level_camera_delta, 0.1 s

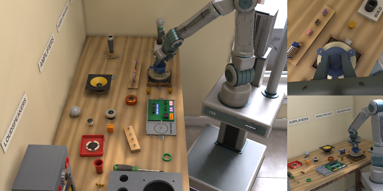R 85 1037 1503, -28 87 40, 83 0 56, 26. Base. Camera 1153, 0 64 76, 100 0 0

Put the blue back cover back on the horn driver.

R499501501500500500491 B500500500
